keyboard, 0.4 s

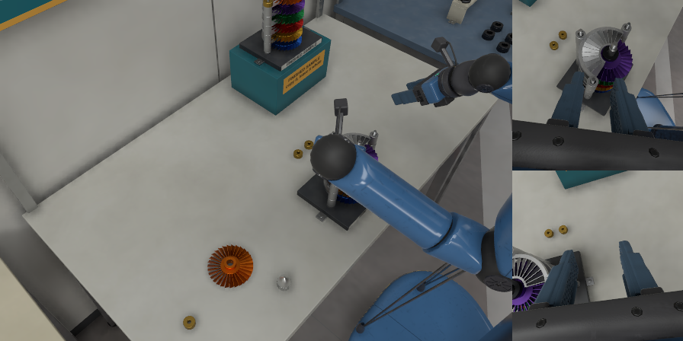R 362 747 833, -47 71 53, 75 0 66, 49. L 177 721 623, 24 70 67, 94 0 -34, 33. Base. Camera 1004, -1 78 62, 100 1 0

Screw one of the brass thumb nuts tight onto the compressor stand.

L> d1 s1 B 29 0 0.0
